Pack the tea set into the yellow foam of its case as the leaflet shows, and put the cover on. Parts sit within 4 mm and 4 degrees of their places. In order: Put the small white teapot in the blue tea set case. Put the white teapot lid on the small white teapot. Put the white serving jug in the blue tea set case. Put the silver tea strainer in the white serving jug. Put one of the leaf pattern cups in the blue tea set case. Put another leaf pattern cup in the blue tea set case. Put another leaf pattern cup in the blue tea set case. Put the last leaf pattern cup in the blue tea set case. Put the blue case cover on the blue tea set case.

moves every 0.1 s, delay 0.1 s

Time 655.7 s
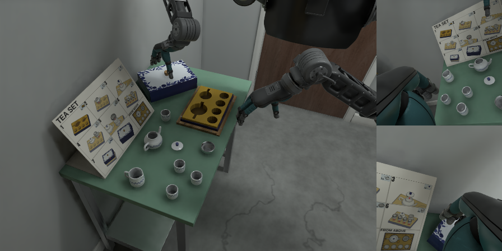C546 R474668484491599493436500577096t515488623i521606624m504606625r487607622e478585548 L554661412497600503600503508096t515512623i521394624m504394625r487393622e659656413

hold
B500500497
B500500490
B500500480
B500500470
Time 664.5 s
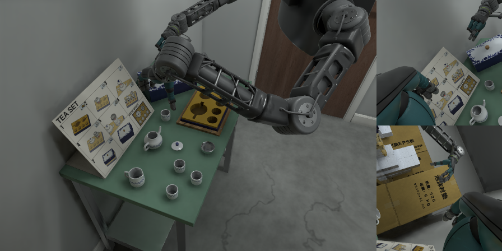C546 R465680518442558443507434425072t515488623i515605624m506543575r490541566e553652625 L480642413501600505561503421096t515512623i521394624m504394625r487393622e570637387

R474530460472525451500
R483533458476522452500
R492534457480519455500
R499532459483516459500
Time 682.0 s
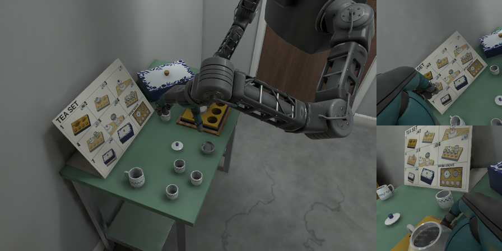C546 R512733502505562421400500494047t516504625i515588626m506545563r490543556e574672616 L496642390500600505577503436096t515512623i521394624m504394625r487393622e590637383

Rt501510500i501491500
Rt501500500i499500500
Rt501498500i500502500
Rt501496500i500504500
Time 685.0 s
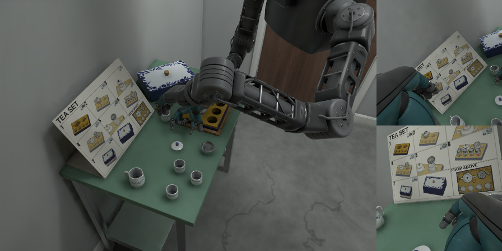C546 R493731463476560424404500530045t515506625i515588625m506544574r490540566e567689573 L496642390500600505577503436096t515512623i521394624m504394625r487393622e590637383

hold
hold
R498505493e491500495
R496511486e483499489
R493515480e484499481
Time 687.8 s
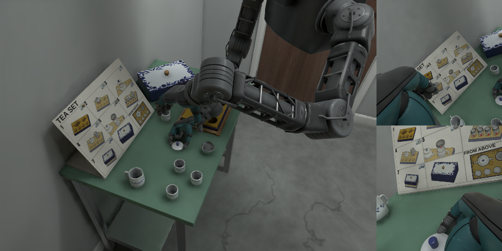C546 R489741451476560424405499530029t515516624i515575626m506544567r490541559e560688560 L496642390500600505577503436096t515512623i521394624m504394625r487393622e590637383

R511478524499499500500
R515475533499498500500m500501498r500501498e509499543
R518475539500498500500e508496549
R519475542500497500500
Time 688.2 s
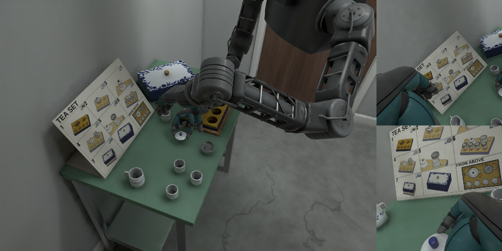C546 R493732460477560423404500529029t515516624i515575626m506544564r490542557e563689572 L496642390500600505577503436096t515512623i521394624m504394625r487393622e590637383

R520477543
R521480544500498500500
R522482544500497500500e510481551
R521485544e508477550
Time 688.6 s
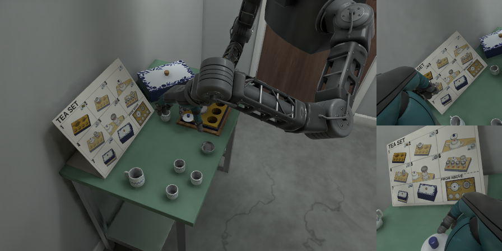C546 R502723478480560423403501526029t515516624i515575626m506545564r490542556e568684593 L496642390500600505577503436096t515512623i521394624m504394625r487393622e590637383

R519489543500498501500e509475547
R518497537500498501500
R515503531500498500500
R510508520
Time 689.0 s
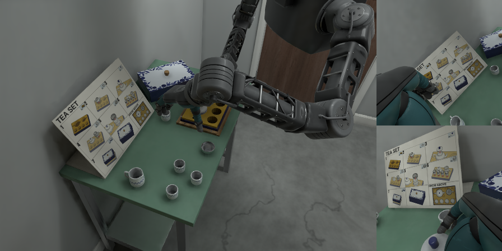C546 R510719496482560422403500523029t515516624i515575626m506545564r490542556e571675612 L496642390500600505577503436096t515512623i521394624m504394625r487393622e590637383

R505511511
R502509503
hold
hold
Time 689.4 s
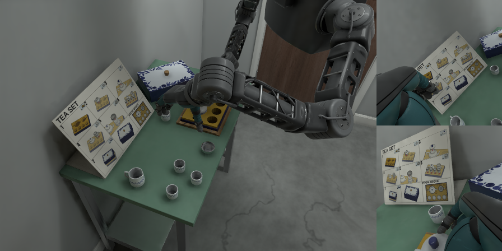C546 R513722501483560422402501522029t515516624i515575626m506545564r490542556e574672616 L496642390500600505577503436096t515512623i521394624m504394625r487393622e590637383

hold
R500502500500499500500
R499505500
R499508500
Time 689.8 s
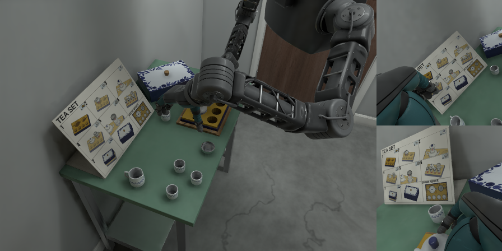C546 R513722501483560422402501521029t515516624i515575626m506545564r490542556e574672616 L496642390500600505577503436096t515512623i521394624m504394625r487393622e590637383

R499508500
R500507500
R500504500e498501500
R500502500
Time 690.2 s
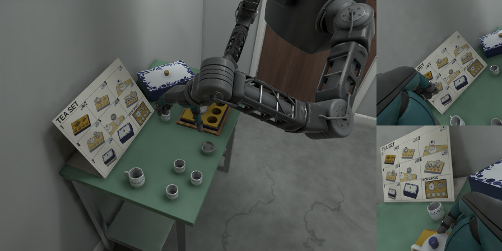C546 R513725501484560422402501521029t515516624i515575626m506545564r490542556e575672615 L496642390500600505577503436096t515512623i521394624m504394625r487393622e590637383

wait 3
Rt501506499i501494499
Rt500499500i500499500
Rt500498500i500502500
Rt500496500i500504500
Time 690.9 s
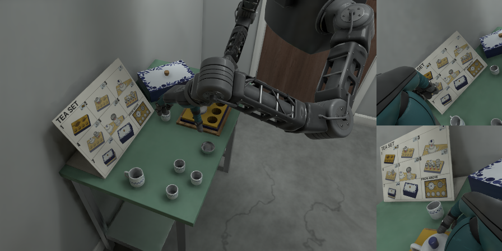C546 R513726501484560422402501521032t515514624i515576626m506545564r490542556e574673615 L496642390500600505577503436096t515512623i521394624m504394625r487393622e590637383

Rt500494500i500509500m500499503r500499502
Rt500495500m500499506r500499505
Rt500499500i500504500m500500506r500499506
Rm500500506r500499506
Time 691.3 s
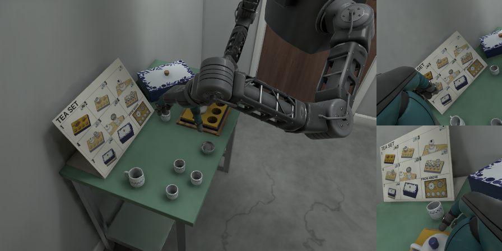C546 R513726501484560422402501521041t515509624i515584626m506543568r490541559e574673615 L496642390500600505577503436096t515512623i521394624m504394625r487393622e589637383

Rm500500505r500499505
hold
Rm500500502r500500502
hold
R500499500
hold
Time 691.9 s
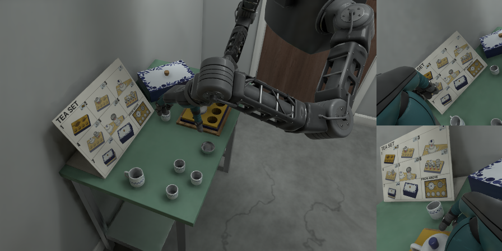C546 R513726501484560422402501521039t515510624i515584626m506543574r490540566e574673615 L496642390500600505577503436096t515512623i521394624m504394625r487393622e590637383

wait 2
Lm500501500
Li498500500m500515500r500508501
Li496500500m500547485r500538496
Li495500500m501555465r502563471
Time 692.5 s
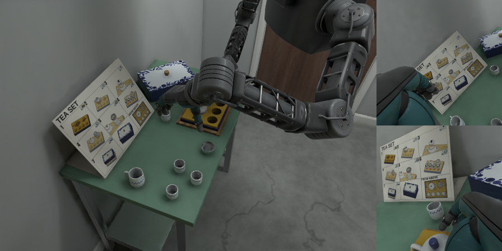C546 R513726501484560422402501521039t515510624i515584626m506543574r490540566e574672615 L496642390500600505577503436096t515512623i521394624m504398625r487395622e590637383

Lm502541453r502553450
Li498500500m502517465r503527454
Lm501505483r501505473
Lr500500491
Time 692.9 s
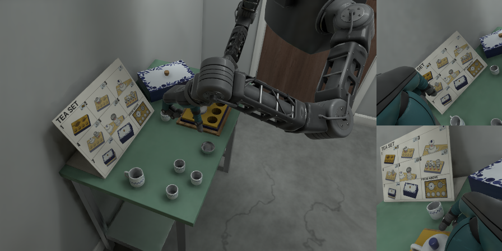C546 R513726501484560422402501521039t515510624i515584626m506543574r490540566e574672615 L496642390500600505577503436072t515512623i516396624m506455580r490460577e590637383

Lr500499496
R503495501 L498505500501497499500t500489501i500511501m500500499
R509486504 L493515500504493497500
R521479504500498501500 L489524501507488495500t500487501
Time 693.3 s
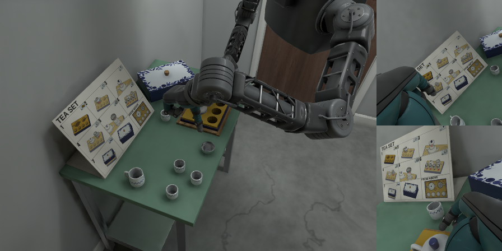C546 R513725501484560422402501521039t515510624i515584626m506543574r490540566e574672616 L496643390500600505578503437068t515510624i515398625m506457575r490460567e590637383

R536476501500494501500e508485516 L487529502508485494500t500495500i500505500
R547477494500491500500e509486515 L487531501509484494500t500496501i500506501r500500499
R551480489500490500500e510489510 L486532500509483495500t500489501i500514501m500500498r500500497
R551484486500490500500e512493505 L486532501510483496500t500499500i499500500m500501500r500501500
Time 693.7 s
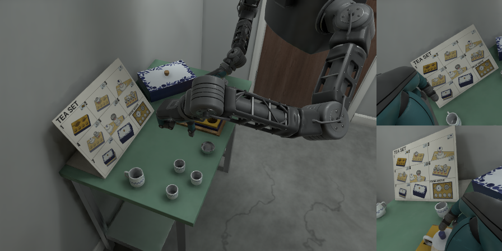C546 R526716502489560421401500514039t515510624i515584626m506543574r490540566e578667622 L491654391506598517589502454051t515498625i516409625m506456574r490460566e589641386

R552487485500490500500e513495502 L487531501510483496500m500500501r500500501
R552489484500490500500e514498500 L487532500511483497500m500500501
R553490483499489500500 L487532500511483498500i500498500
R553491482499489500500 L487532501511483498500
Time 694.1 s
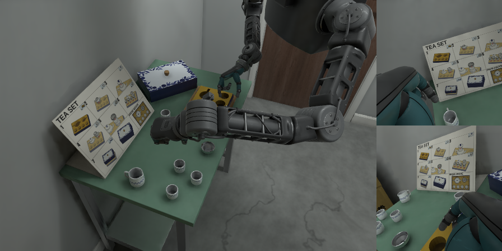C546 R548710496499561420400500501039t515510624i515584626m506543574r490540566e583665623 L486667392506594533597502477048t515496625i515409625m506457574r490460566e589647389

R552491482500489500500 L488531501510483498500
R552492481500490499500 L488532501510483499500
R552493481500490499500e514504491 L488532500511483500500
R553494481500489500500 L488532501511483501500
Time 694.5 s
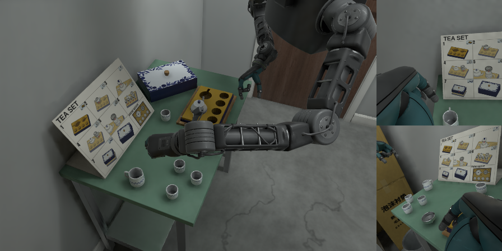C546 R570706489511560421401500486039t515510624i515584626m506543574r490540566e591665620 L480679393499588547600501501049t515497625i515409626m506457574r490460566e590653393

R552494480500489500500 L488532501511483502500
R552495480500489500500 L489532501510483502500
R552495480500489499500 L489532502510483503500
R551495480500490500500 L489532502510483503500
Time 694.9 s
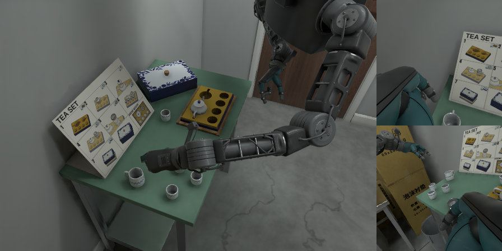C546 R592703481523560424404500471039t515510624i515584626m506543574r490540566e598667615 L475692393484580559597501525049t515497625i515409626m506457574r490460566e591660398

R549496481500490500500e514506483 L489533502511483504500
R542497483499492499500e511506485 L489532502510482505500
R531498487499494499500 L489533503510482505500
R519498493500496500500 L488532503509483506500
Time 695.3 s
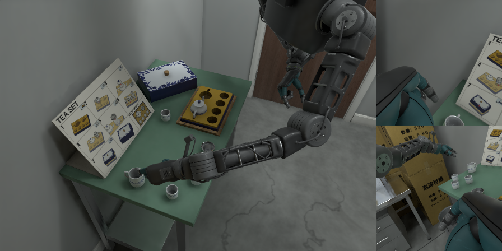C546 R612702474533560427409500459039t515510624i515584626m506543574r490540566e604669609 L470705394465569564588500548049t515497625i515409626m506457574r490460566e593668405

R508499497 L489533503509483506500
L489530503508484506500
L490527503506487506500
L493518502504491504500
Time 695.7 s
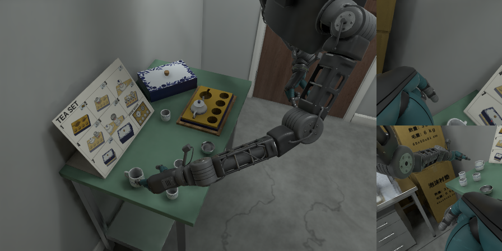C546 R617701472535560428410500456039t515510624i515584626m506543574r490540566e606670607 L465718395446557561574499567049t515497625i515409626m506457574r490460566e591673414

L497509501
hold
hold
hold
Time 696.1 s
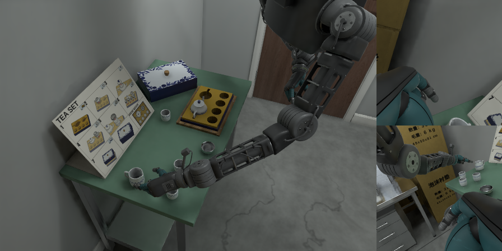C546 R617701472535560428410500456039t515510624i515584626m506543574r490540566e606670607 L463722396439553559569499573049t515497625i515409626m506457574r490460566e589674418

L494505505
L489510510500499500500t500496500i500504500
L483513515
L483515517t500496500i500504500
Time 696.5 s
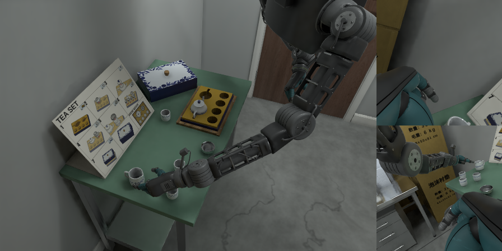C546 R617701472535560428410500456039t515510624i515584626m506543574r490540566e606670607 L460724397439553558568499573048t515497625i515410626m506457574r490460566e586674420

L484513515t500496500i500504500
L487511512t500499500i500502500
L491508508t500492500i501508500m500500498r500500498
L494506506499500500500t500498500i500503500m500500499r500500499
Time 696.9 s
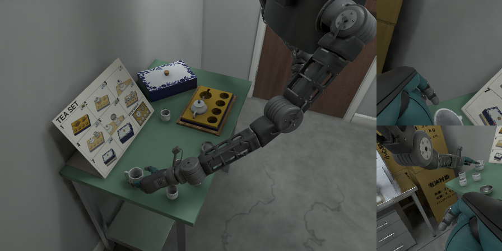C546 R617701472535560428410500456039t515510624i515584626m506543574r490540566e606670607 L454729403438553558568499573041t515492625i515415626m506457574r490460566e577670424

L497503503t500490499i501511499m500500498r500500498
Lt500502500i500497500m500500501r500500501
hold
L500500500t500498500i500503500
